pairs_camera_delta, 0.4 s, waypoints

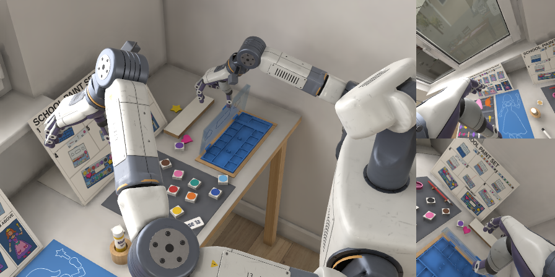R 22 -116 1771, 1 72 69, -93 -24 27, 72, tips 15 3 124, 23 88 125, 6 92 125, -10 40 66, -21 39 60. L -243 0 1147, 1 72 69, 98 14 -16, 96, tips 15 12 123, 21 -106 124, 4 -106 125, -13 -107 122, -28 -104 102. Base. Camera 1310, -1 -72 -69

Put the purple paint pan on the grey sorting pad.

R: position x=-76 y=+16 z=-14 rotation rx=-0.1 ry=-12.9 rz=-12.1 grip=-26 thumb thumb_x=+0 thumb_y=+12 thumb_z=+0 index index_x=+0 index_y=-12 index_z=+0 middle middle_x=+0 middle_y=-13 middle_z=+0 ring ring_x=+0 ring_y=+0 ring_z=+0 little little_x=+0 little_y=+0 little_z=+0 | L: position x=+0 y=+0 z=+1 | base forward=+0 left=+0 turn_left=+0.0
